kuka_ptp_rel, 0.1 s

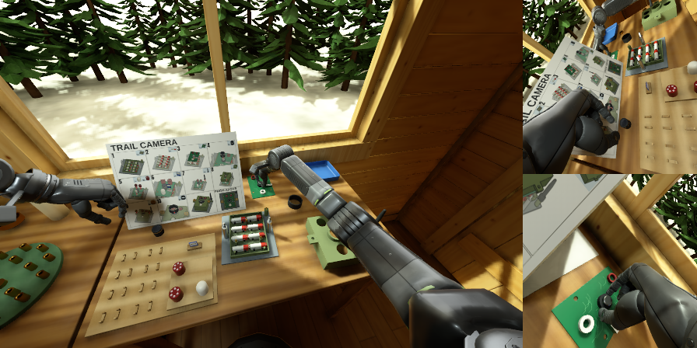R joints 58 16 -41 57 41 -62 1, 671 -148 12, -1 0 -100, 93 36 0, 13, tips 15 26 125, 15 66 126, 6 43 75, -10 40 67, -21 39 60. L joints 94 71 -87 102 110 -61 -33, 456 291 172, 0 0 -100, -50 86 0, 6, tips 14 -31 124, 16 -62 125, 6 -43 74, -10 -40 66, -21 -39 60. Torso joints 293. Base. Camera 97 -17 564, 74 -17 -65, -22 -98 1

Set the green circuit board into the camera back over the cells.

R: GRIP(0.0)
R: SET_thumb({thumb_x 0.4, thumb_y 7.4, thumb_z -1.9})
R: SET_index({index_x 0.8, index_y -3.8, index_z -1.7})
R: SET_middle({middle_x 0.3, middle_y -0.1, middle_z -2.4})
R: SET_ring({ring_x 0.1, ring_y -0.1, ring_z -2.0})
R: SET_little({little_x -0.3, little_y 0.0, little_z -2.0})
L: GRIP(6.7)
